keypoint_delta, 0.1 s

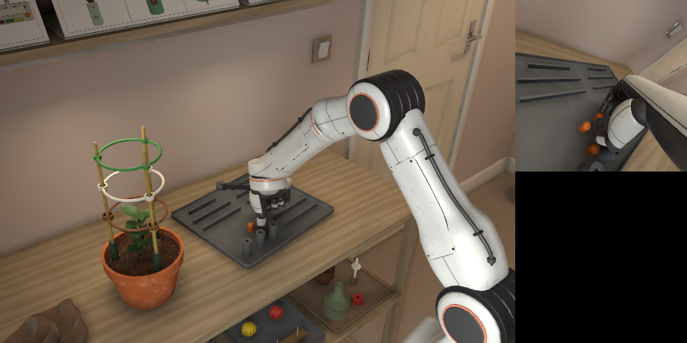R 21 870 1161, 1 100 8, 7 -8 99, 3, tips 24 48 155, 26 81 158, 9 61 105, -14 57 94, -30 55 84. Camera 887, 1 52 85, 100 -1 0

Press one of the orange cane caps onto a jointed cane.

R500500500500499504500499495t501504497i500496497m500500498r500500498l500500498
